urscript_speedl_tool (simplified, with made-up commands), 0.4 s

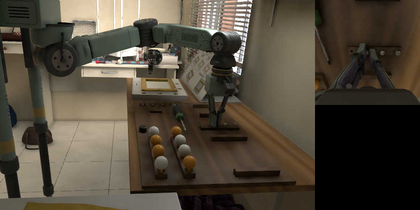R 206 326 808, 0 100 0, 99 0 12, 7. Base. Camera 366, 2 33 94, 100 -5 0

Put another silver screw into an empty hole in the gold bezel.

speedl(in_tool([0.009, -0.006, -0.091, 0.00, 0.00, -0.09]), a=5)
rq_move(255)
set_base([0.000, 0.000, 0.000])
